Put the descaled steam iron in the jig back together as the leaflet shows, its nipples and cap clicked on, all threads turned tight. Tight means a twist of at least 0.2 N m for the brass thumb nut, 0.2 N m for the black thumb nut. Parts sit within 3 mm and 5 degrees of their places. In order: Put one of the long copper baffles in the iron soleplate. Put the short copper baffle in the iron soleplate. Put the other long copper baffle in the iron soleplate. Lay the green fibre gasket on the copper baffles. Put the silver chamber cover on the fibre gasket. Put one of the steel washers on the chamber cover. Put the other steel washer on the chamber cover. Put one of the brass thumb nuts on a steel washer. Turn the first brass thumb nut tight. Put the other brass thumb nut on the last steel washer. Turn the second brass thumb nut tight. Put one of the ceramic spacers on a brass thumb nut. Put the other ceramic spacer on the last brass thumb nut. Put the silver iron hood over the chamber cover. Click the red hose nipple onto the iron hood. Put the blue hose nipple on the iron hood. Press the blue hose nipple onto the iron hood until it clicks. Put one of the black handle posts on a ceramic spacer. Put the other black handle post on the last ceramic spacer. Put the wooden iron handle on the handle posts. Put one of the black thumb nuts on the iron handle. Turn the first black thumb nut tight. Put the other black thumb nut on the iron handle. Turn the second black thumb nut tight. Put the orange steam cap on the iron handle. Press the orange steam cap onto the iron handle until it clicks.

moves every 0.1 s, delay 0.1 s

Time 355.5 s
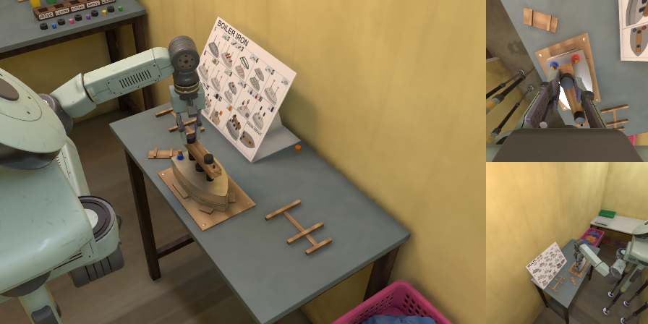C542 R462715518499600500597500522026e381682491

hold
R500500500
R500500500500503500500
R500500500500517500500e498493496
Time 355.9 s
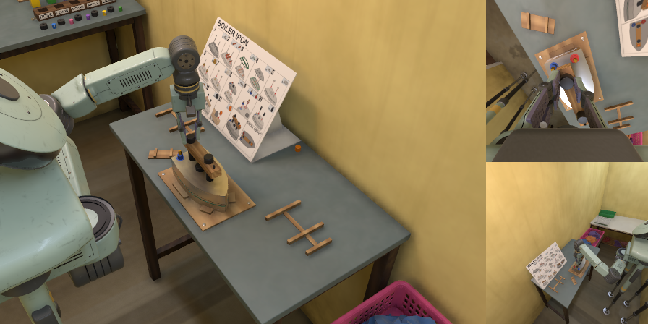C542 R462715518499600500598501519025e381682491

R500500500500533500500e498493496
R500500500500543500500
R500500500500542501500e500498499
R500500500500528501500e500492497
